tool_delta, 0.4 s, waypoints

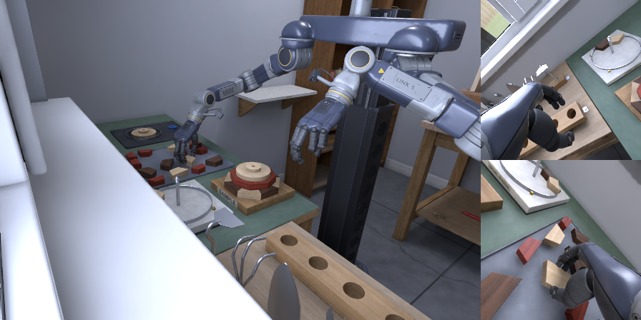R -182 502 1093, 1 100 0, -59 1 -81, 33, tips 15 24 124, 25 72 125, 7 72 125, -10 40 60, -21 40 54. L 178 300 694, 0 100 0, 81 0 59, 52, tips 15 -14 124, 24 -80 125, 7 -80 125, -10 -40 66, -22 -39 60. Base. Camera 533, 2 42 91, 100 -4 0

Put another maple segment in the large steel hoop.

R503503424498500500486t505541482i497477493m499477491r500501497l500501498 L500500500500500500499t500500500i500500500m500500500r500500499l501500500 B500500500
